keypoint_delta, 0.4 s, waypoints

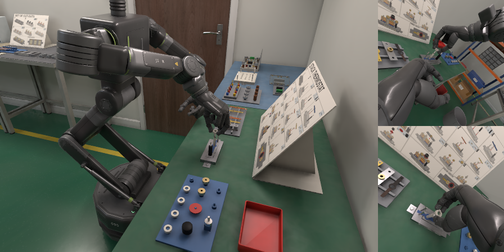R 95 412 695, -1 100 -5, 95 -1 -31, 12, tips 15 32 124, 24 59 125, 6 59 126, -10 41 59, -22 40 53. L -7 421 850, -67 21 -72, -73 0 68, 19, tips 15 -23 125, 15 -71 125, 6 -44 74, -10 -40 66, -21 -39 60. Base. Camera 491, 1 50 87, 100 -1 0

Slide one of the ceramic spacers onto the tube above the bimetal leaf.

R500517499511499497488499505t500506498i499498499m500496498r500500500l500500500 L500500500496500503503500497t500500500i499500500m500500501r500499500l500500500 B500500500
